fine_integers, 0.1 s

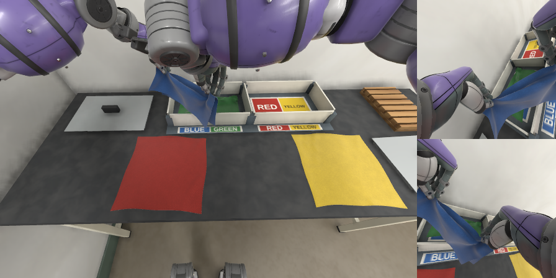R 529 0 198, 10 -6 -99, 87 -47 12, 0, tips 17 44 123, 22 52 126, 6 49 124, -13 47 122. L 637 132 197, 10 -6 -99, -81 58 -12, 0, tips 17 -35 124, 21 -50 126, 4 -46 125, -13 -47 122. Base. Head 0 54. Camera 169 0 471, 58 0 -81, 0 -100 0
52878,-14,19795,26081,15497,860,0,1681,4378,12274,2199,5211,12623,609,4934,12424,-1293,4734,12203,63662,13222,19741,-14057,27400,-1540,0,1730,-3547,12389,2134,-4990,12553,398,-4580,12499,-1259,-4686,12179,0,0,0,10,9492

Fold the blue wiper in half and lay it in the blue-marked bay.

53291,-472,19793,25889,15874,825,0,2002,7549,10461,1840,2733,11414,525,4080,11956,-1294,4742,12206,63612,13062,19738,-14367,27227,-1529,0,2012,-7139,10582,1827,-2591,11311,530,-3561,11876,-1258,-4707,12177,-4,-2,4,8,9491
